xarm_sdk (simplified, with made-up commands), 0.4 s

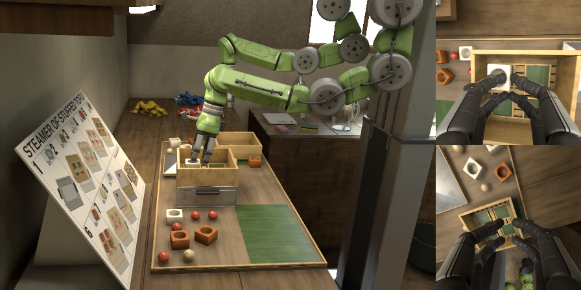R 424 -363 972, 0 -1 -100, -29 -96 1, 12, tips 18 -14 147, 18 14 146, -18 14 147, -18 -14 147. L 564 92 920, 24 11 -97, 0 -99 -11, 3, tips 18 9 147, 18 -9 147, -18 -6 146, -18 7 146. Base. Camera 643 1201 1369, -11 -93 -34, -99 11 4
right.set_servo_cartesian([423.6, -362.5, 972.3, 179.7, 0.0, -16.9])
right.set_gripper_position(84)
right.move_thumb(18.4, -14.2, 146.6)
right.move_index(18.4, 14.3, 146.3)
right.move_middle(-18.4, 14.1, 146.6)
right.move_ring(-18.4, -14.2, 146.6)
left.set_servo_cartesian([563.7, 92.1, 920.0, -173.5, -13.6, -1.4])
left.set_gripper_position(17)
left.move_thumb(18.4, 9.0, 146.8)
left.move_index(18.4, -9.5, 146.9)
left.move_middle(-18.4, -6.2, 146.1)
left.move_ring(-18.4, 7.3, 145.8)
base.move(0.0, 0.0, 0.0)

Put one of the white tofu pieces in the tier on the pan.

right.set_servo_cartesian([422.6, -362.4, 972.8, 179.7, -0.1, -16.9])
right.set_gripper_position(88)
right.move_thumb(18.4, -13.8, 146.8)
right.move_index(18.4, 14.7, 147.1)
right.move_middle(-18.4, 14.7, 147.1)
right.move_ring(-18.4, -14.7, 147.1)
left.set_servo_cartesian([562.3, 91.7, 904.4, -173.8, -14.3, -1.2])
left.set_gripper_position(0)
left.move_thumb(18.4, 6.5, 145.1)
left.move_index(18.4, -4.2, 144.8)
left.move_middle(-18.4, -3.7, 145.2)
left.move_ring(-18.4, 4.9, 144.6)
base.move(-0.1, 0.1, 0.0)
